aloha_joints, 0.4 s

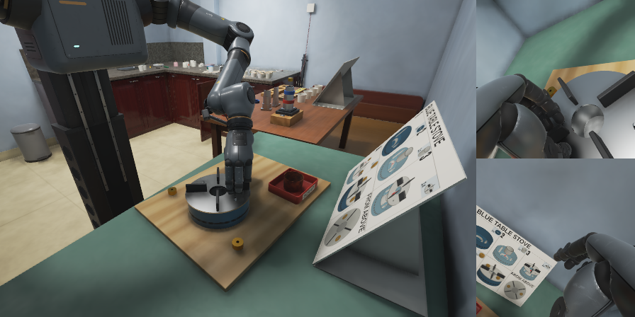R joints 111 35 -66 66 -103 90 -126, 598 69 558, 0 0 -100, 100 0 0, 96, tips 17 -13 122, 29 106 123, 6 107 125, -18 107 121. L joints 53 49 -85 103 43 -31 31, 532 17 82, 0 -4 -100, -60 80 -3, 25, tips 16 -26 123, 25 -67 124, 6 -67 124, -13 -40 67. Torso joints 778. Camera 823 -386 424, -50 73 -47, 83 56 -1
[0.932, 0.856, -1.479, 1.803, 0.748, -0.535, 0.542, 0.26, 0.016, -0.026, 0.123, 0.025, -0.067, 0.124, 0.006, -0.067, 0.124, -0.013, -0.040, 0.067, 1.931, 0.614, -1.150, 1.153, -1.798, 1.569, -2.200, 1.00, 0.017, -0.013, 0.122, 0.029, 0.106, 0.123, 0.006, 0.107, 0.125, -0.018, 0.107, 0.121, 0.778]

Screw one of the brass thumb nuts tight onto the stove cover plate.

[0.941, 0.872, -1.420, 1.871, 0.712, -0.639, 0.649, 0.27, 0.016, -0.025, 0.123, 0.025, -0.069, 0.124, 0.006, -0.069, 0.124, -0.013, -0.040, 0.067, 1.931, 0.615, -1.150, 1.154, -1.798, 1.569, -2.200, 1.00, 0.017, -0.013, 0.122, 0.029, 0.106, 0.124, 0.006, 0.107, 0.125, -0.018, 0.107, 0.121, 0.778]
